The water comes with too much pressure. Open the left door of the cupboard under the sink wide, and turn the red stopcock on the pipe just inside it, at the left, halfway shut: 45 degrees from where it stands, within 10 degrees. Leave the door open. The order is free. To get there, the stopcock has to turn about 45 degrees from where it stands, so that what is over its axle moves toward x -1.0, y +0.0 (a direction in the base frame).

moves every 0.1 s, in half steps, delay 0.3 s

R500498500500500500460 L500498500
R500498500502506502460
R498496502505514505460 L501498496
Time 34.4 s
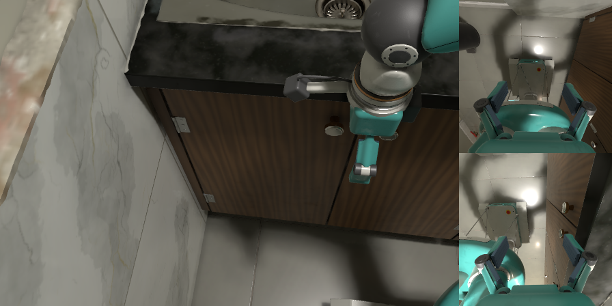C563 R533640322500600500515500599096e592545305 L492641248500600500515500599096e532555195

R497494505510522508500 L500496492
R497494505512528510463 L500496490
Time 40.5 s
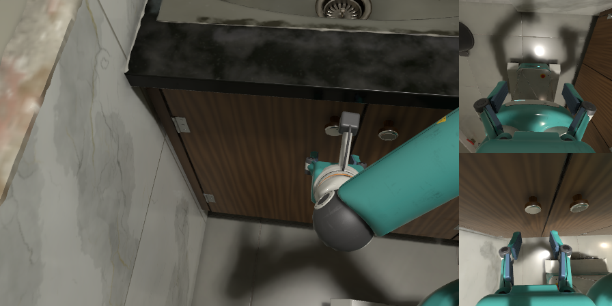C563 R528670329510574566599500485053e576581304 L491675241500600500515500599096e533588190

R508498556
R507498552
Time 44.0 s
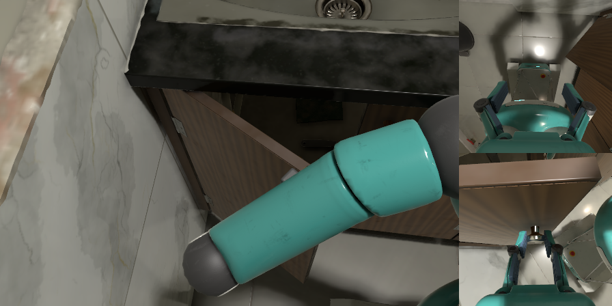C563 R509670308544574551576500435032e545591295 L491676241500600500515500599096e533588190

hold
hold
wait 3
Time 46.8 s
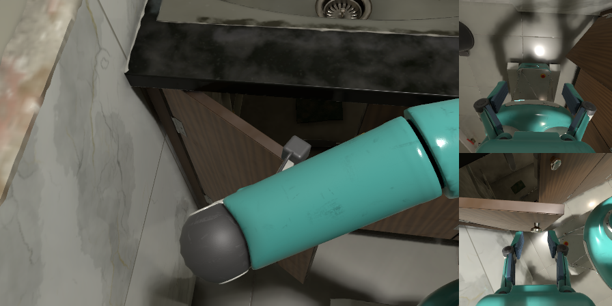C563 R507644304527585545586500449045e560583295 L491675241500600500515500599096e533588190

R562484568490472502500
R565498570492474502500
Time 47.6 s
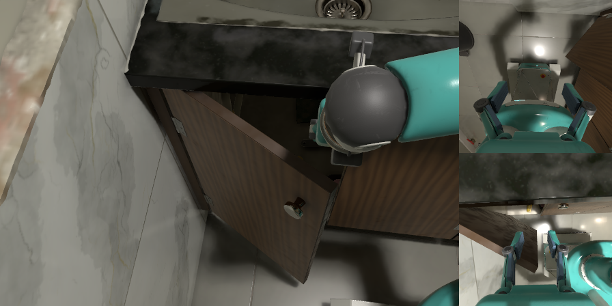C563 R528644327503593538600500492045e597580303 L491675241500600500515500599096e533588190

R500522500498492500500
hold
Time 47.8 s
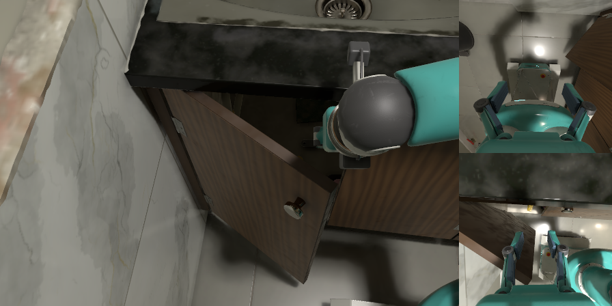C563 R528650327500593538600500500045e598580303 L491675241500600500515500599096e533588190

hold
R500498498500500500460
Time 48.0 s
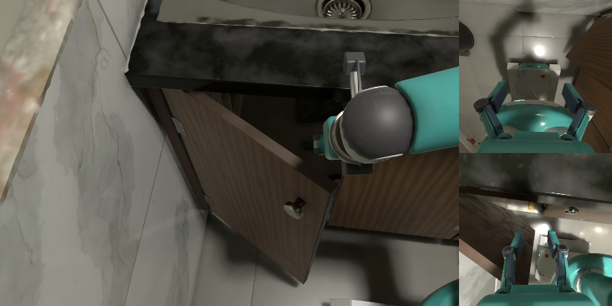C563 R528652327499593537600500503045e598580303 L491675241500600500515500599096e533588190

R494498491498498502460
R486498483497496505460
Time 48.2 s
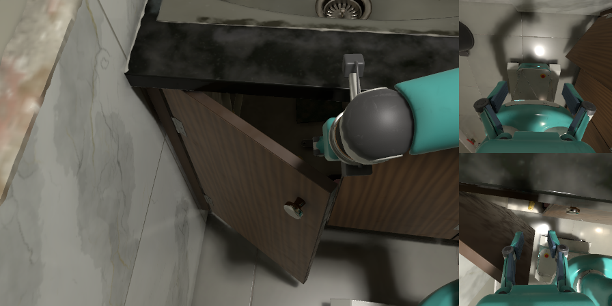C563 R528652327499593537600500503045e598580303 L491675241500600500515500599096e533588190

R475500473494494510462
R467500462490492512500
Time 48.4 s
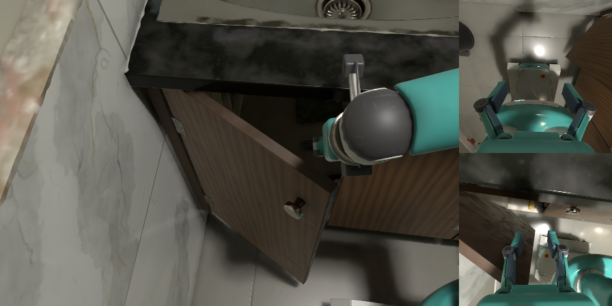C563 R527652326497593537600501504032e598580303 L491675241500600500515500599096e533588190

R457500452489490515500
R445502445488486519500
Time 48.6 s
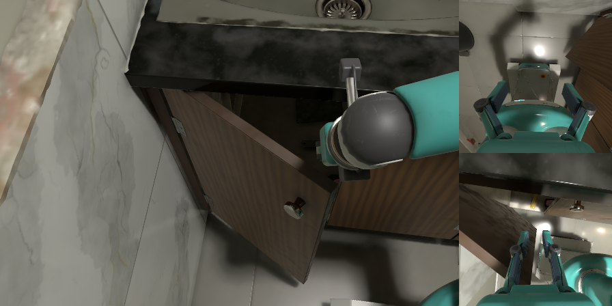C563 R524652322493594534600505506006e598580303 L491675241500600500515500599096e533588190

R431504438484484522500
R422504436482484522500
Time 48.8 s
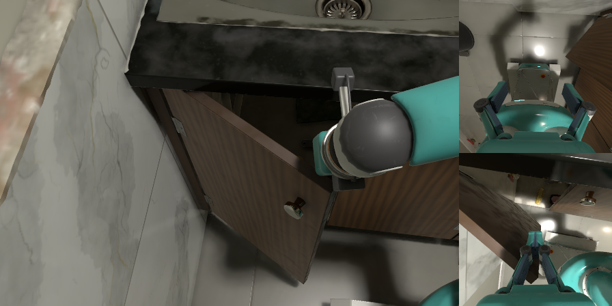C563 R520652318488594531599510509000e596580303 L491675241500600500515500599096e533588190

R413502442481482525500
R409502449481482525500
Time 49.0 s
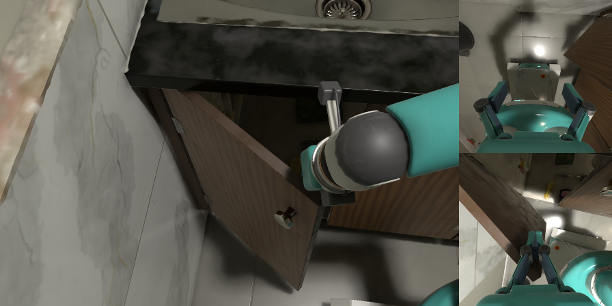C563 R510653310476594523597520515000e594579303 L491675241500600500515500599096e533588190

R409502461481482525500
R409502469483482524500
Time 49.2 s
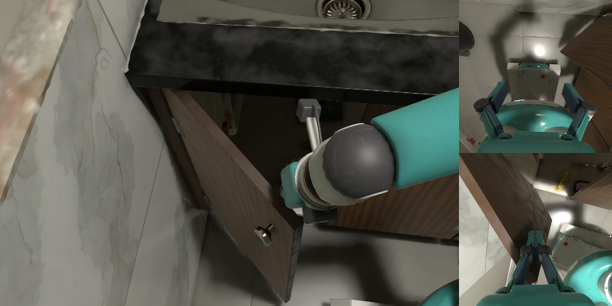C563 R500654304466593515593530520000e590579303 L491675241500600500515500599096e533588190

R418502480485484524500
R425500486484484522500
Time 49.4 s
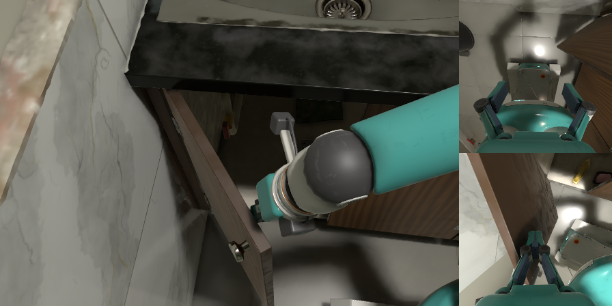C563 R490654300458590506589540524000e584580303 L491675241500600500515500599096e533588190

R435500494484486520500
R442500499486488520500
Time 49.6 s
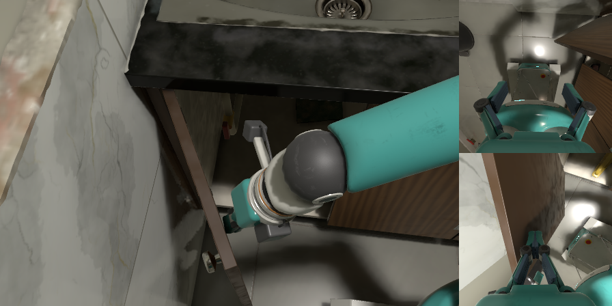C563 R483655298452588500585546526000e579580303 L491675241500600500515500599096e533588190

R451500501488488519500
R457498501491490516500
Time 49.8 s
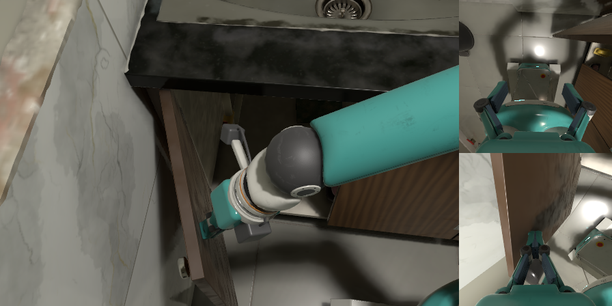C563 R476655297446584492580554527000e575582304 L491675241500600500515500599096e533588190

R466500502492492512500
R473498500494494510500
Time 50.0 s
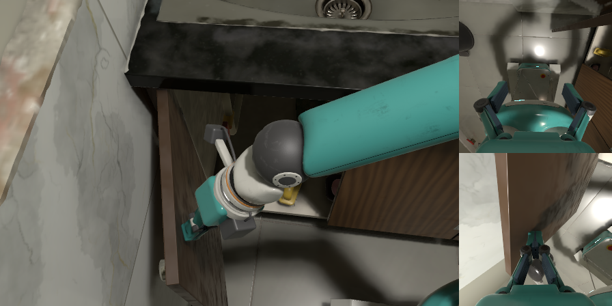C563 R469655297440578485573562528000e571583305 L491675241500600500515500599096e533588190

R482498500495496507500
R488498501495496507500
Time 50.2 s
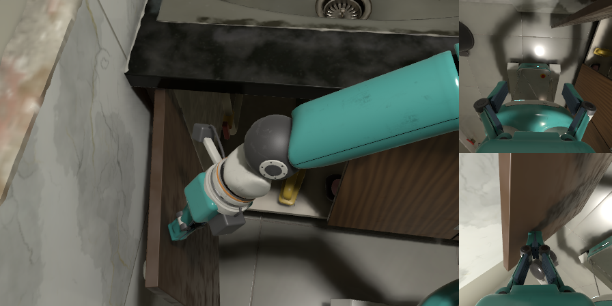C563 R465656297437575481570565529000e569584306 L491675241500600500515500599096e533588190

R492498500
hold
